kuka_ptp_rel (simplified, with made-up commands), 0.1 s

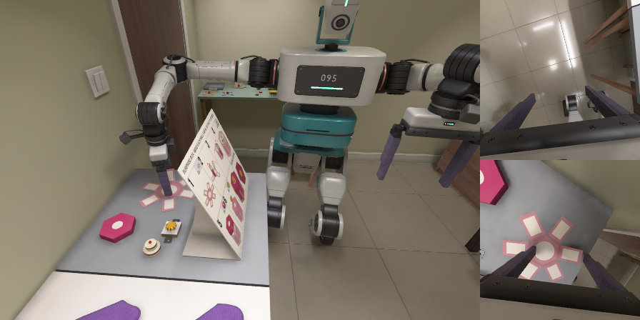R joints 112 78 -122 94 -88 88 -102, 384 -503 25, -14 -7 -99, -88 -44 15, 122. L joints 109 46 -93 107 106 -97 61, 427 198 172, 0 0 -100, 0 -100 0, 128. Torso joints 195. Base. Camera 943 -115 512, -82 -18 -55, -22 98 -1

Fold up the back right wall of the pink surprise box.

R: PTP_REL {A1 -0.23, A2 2.62, A3 0.35, A4 1.63, A5 -0.55, A6 -2.91, A7 -0.47}
R: GRIP(117.0)
